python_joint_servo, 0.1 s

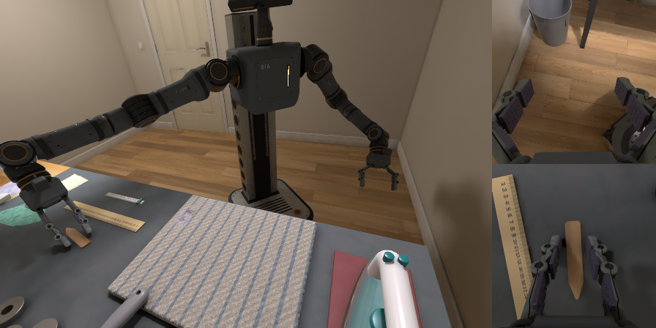R joints 27 75 29 95 -89 92, 398 -723 771, 49 29 -82, 51 -86 0, 35. L joints -22 43 104 75 -39 139, 457 276 575, 58 -47 -66, -56 -83 10, 106. Torso joints 506. Camera 931 -433 1172, -81 28 -52, 38 92 -9
right.servo_j([0.464, 1.302, 0.507, 1.652, -1.558, 1.597])
right.gripper.move(0.035)
left.servo_j([-0.390, 0.742, 1.818, 1.306, -0.686, 2.418])
left.gripper.move(0.106)
torso.move(0.506)

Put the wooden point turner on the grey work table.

right.servo_j([0.451, 1.335, 0.585, 1.678, -1.574, 1.675])
right.gripper.move(0.075)
left.servo_j([-0.391, 0.743, 1.818, 1.308, -0.685, 2.417])
